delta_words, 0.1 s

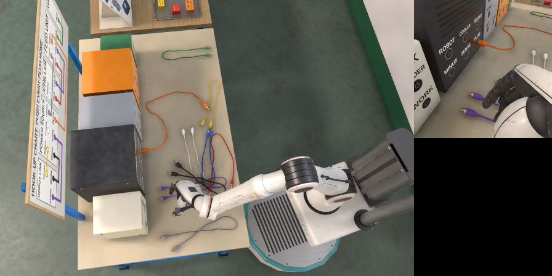R -111 1602 333, -43 88 -22, -21 14 97, 53, tips 21 15 177, 21 118 178, 9 61 105, -14 57 93, -30 55 85. Base. Camera 1683, 2 93 38, 100 -3 0

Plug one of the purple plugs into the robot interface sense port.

R left 14 down 17 away 17 tipaway 0 open 1t500500500i500500500m500500500r500500499l500500500 B500500500
